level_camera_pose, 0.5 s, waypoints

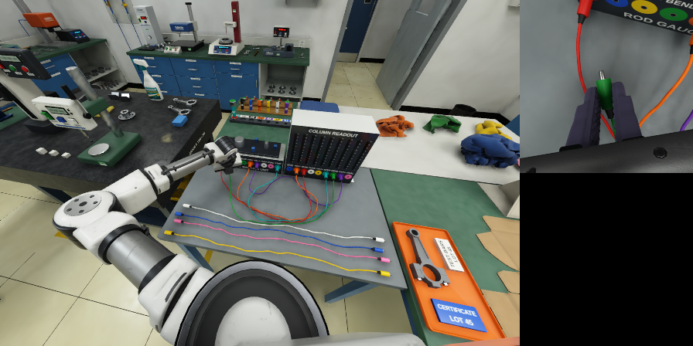R -145 578 540, -13 91 40, 95 1 31, 14. Base. Camera 679, 0 74 67, 100 0 0
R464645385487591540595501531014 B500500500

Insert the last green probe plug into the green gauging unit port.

R477651395502591542600501495000
